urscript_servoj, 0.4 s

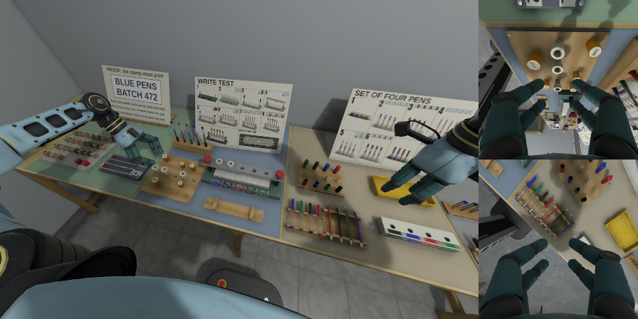R joints 141 68 -124 119 112 -94 87, 391 -277 259, 0 0 -100, 76 -65 0, 30, tips 19 -23 131, 19 23 131, -19 24 131, -19 -23 131. L joints 89 85 -98 82 -58 83 -7, 423 436 114, 0 -51 -86, 100 1 0, 40, tips 19 28 131, 19 -28 131, -19 -27 131, -19 27 131. Torso joints 653. Base. Head 15 50. Camera 127 21 567, 62 17 -77, 26 -97 0
servoj([2.4641, 1.1796, -2.1670, 2.0806, 1.9574, -1.6359, 1.5207]) # right
rq_move(187) # right
set_thumb([0.019, -0.023, 0.131]) # right
set_index([0.019, 0.023, 0.131]) # right
set_middle([-0.019, 0.024, 0.131]) # right
set_ring([-0.019, -0.023, 0.131]) # right
servoj([1.5475, 1.4798, -1.7159, 1.4359, -1.0109, 1.4453, -0.1200]) # left
rq_move(165) # left
set_thumb([0.019, 0.028, 0.131]) # left
set_index([0.019, -0.028, 0.131]) # left
set_middle([-0.019, -0.027, 0.131]) # left
set_ring([-0.019, 0.027, 0.131]) # left
set_torso([0.653])
set_base([0.000, 0.000, 0.0000])
set_head([0.2630, 0.8711])

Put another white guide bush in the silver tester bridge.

servoj([2.4646, 1.1800, -2.1671, 2.0816, 1.9573, -1.6367, 1.5214]) # right
rq_move(186) # right
set_thumb([0.019, -0.023, 0.132]) # right
set_index([0.019, 0.024, 0.131]) # right
set_middle([-0.019, 0.023, 0.131]) # right
servoj([1.4856, 1.4653, -1.7420, 1.3873, -0.9980, 1.3831, -0.1974]) # left
rq_move(164) # left
set_base([0.000, 0.000, 0.0001])
set_head([0.2627, 0.8698])
